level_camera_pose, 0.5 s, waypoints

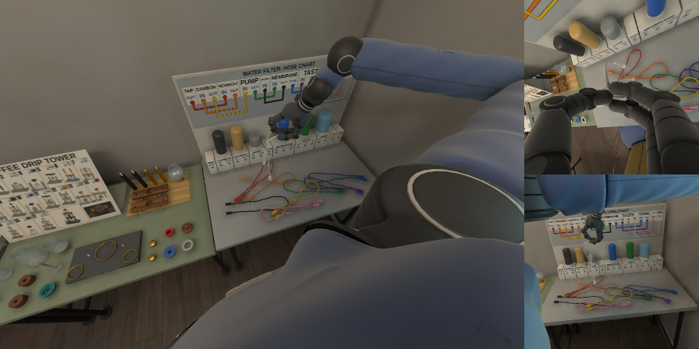R 71 500 615, -40 88 26, 90 42 -4, 0, tips 0 -10 160, 15 5 160, -15 6 161. Base. Head -34 52. Camera 904, 0 79 62, 100 0 0
R518625404460588526590542496000t500500500i500500500m500500500 B500500500 E500500

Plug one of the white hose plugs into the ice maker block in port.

R518625404460588526590543496000t500515489i500488492m500488492
